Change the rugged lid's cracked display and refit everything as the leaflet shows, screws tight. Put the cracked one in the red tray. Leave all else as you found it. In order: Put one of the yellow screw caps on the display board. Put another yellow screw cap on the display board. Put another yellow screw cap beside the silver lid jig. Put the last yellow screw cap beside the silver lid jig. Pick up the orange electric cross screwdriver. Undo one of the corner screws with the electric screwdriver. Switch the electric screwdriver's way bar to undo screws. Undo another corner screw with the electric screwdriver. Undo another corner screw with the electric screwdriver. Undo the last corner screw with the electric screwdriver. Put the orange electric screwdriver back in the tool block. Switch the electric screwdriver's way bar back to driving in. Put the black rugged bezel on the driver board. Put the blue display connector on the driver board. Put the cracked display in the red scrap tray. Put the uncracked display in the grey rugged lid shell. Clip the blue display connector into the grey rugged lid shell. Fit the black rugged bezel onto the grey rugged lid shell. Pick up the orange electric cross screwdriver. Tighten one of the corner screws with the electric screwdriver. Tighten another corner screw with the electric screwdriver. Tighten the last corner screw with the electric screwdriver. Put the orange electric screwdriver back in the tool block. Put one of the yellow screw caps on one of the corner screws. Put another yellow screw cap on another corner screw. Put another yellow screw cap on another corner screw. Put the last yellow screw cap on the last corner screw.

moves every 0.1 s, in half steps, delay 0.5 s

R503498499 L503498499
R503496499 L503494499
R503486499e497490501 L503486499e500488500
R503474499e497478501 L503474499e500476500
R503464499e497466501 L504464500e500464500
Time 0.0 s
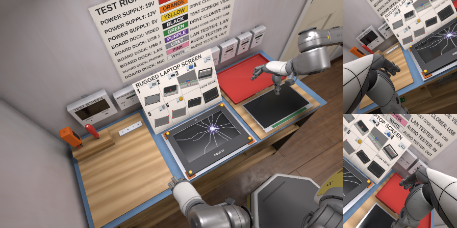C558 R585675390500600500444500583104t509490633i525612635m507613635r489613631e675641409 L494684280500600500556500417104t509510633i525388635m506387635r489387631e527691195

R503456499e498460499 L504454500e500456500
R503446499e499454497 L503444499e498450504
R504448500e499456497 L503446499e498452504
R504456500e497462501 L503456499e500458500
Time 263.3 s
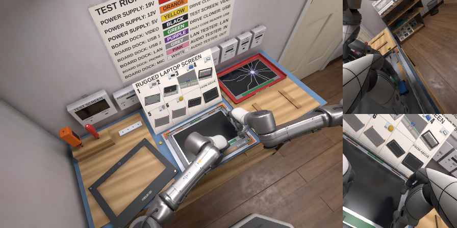C558 R552717365499600502458497591027t515521622i517581624m506547580r489543572e653670345 L531724332501600500411501454025t514481624i518427622m507453580r489457571e462669248

hold
hold
hold
Rt499497501i499503501 L501482498t499505500i499495499
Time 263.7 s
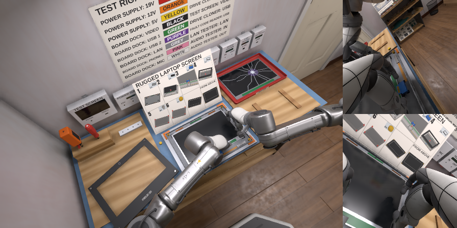C558 R552717365499600502458497591027t515521622i517581624m506547580r489543572e653670345 L531723332500600500411500454030t515479623i515414626m507453580r489457571e462668249

Rt498493505i499507505 L497464496500498500500t499508502i499492501
Rt498491507i500510508 L474450494500486500500t498510506i499489505
Rt497489510i500510510 L449450490500474500500t498511509i500489509
Rt498491507i501509506 L433458486500466500500t497511509i500490509
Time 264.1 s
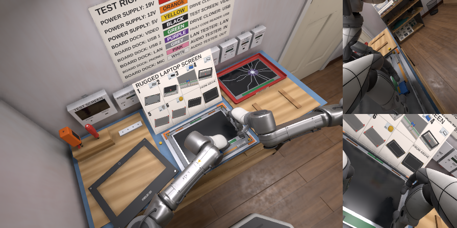C558 R552717365499600502458497591027t515521622i517581624m506547580r489543572e653670345 L531722332500600500411500454021t515475622i517424624m507453580r489457571e462668249

R499496497t498492503i500509503 L427470485500464500500t498510506i500491506
R499486497t498491500i500510500 L425478485500462500500t499508502i500491502
R495474497t498489500i500510500 L426480483500462500500t498509500i500490500
R479468494499498502500t498490500i500510499 L421482478500462500500t498510500i500490500
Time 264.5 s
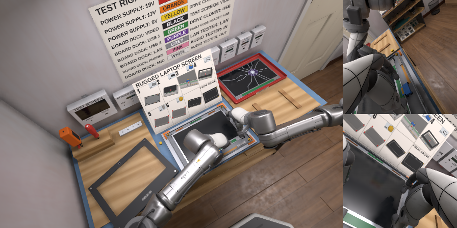C558 R552717365499600502458497591040t513512629i516591631m506547580r489543572e653670345 L527715332500600500414500448035t514484626i516413628m507453580r489457571e458663245

R460470486499496502500t499492499 L419484475500462500500t498512499i500490499
R442474482497494501500 L413490468501462498500
R430480478497494501500e434492502 L410492461501464498500
R423486475498492504500e428494500 L406496455499464497500
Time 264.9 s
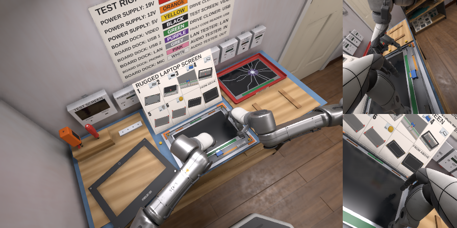C558 R552716365499600502458497591056t511502634i516602636m506547580r489543572e653669345 L513709329500600500429500430053t511496634i516401635m507453580r489457571e453660236

R421492474498492504500e428500495 L404500450500462496500
R420496476498492504500e427504490 L403502449502462496500
R420494476497494505500e428500488 L403500449501462498500
R421496474497494505500e428496486 L403500449499462497500
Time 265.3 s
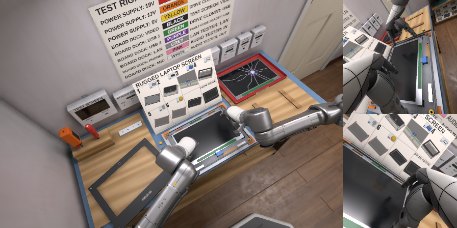C558 R542710362498600501455499589072t509491633i516610635m506547580r489543572e642667347 L493706323501600501454501411073t509510633i516388634m507453580r489457571e447657217

R421496474500492504500 L405502448499464497500
R420496476500492504500 L404500450502464496500
R420494476497492505500 L403500449502462496500e504468448
R420494476497492505500 L403500449499462497500
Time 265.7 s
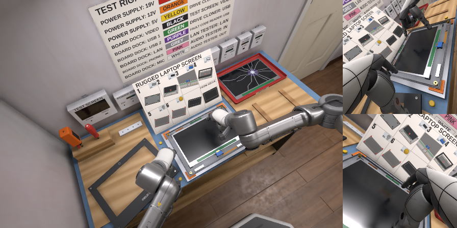C558 R524708357497600499450499587073t509490633i516610635m506547580r489543572e627666345 L472706313504600502480503402074t509510633i516388634m507453580r489457571e444652199

R422494477500494504500 L404500447499462497500
R420496476500494504500 L404500447501462498500
R421496474497492505500 L403500449501462498500
R421496474497492505500e429486462 L403500449501462498500
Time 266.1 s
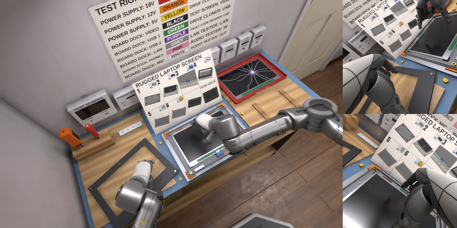C558 R507708352494600497446500584073t509490633i516610635m506547580r489543572e611665341 L451706302507600504508503400074t509510633i516388634m507453580r489457571e445645186

R422496477499492506500e429482460 L404500450502462496500
R424502477500494504500 L404500447500462496500
R430510478500494504500 L407502449499464497500
R442518482500494504500 L413514454500466500500
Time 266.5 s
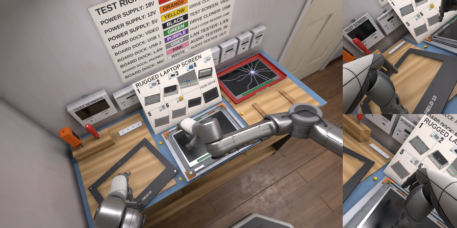C558 R491707347493600495442500581073t509490633i516610635m506547580r489543572e600664336 L433706293508600505532503405074t509510633i516388634m507453580r489457571e446640179

R458524486500496504500e455494460 L426530460501470498500
R477528493e472490475 L456540476500482500500
R494526499e486490488 L487538491
R504518502e494496495 L503524499
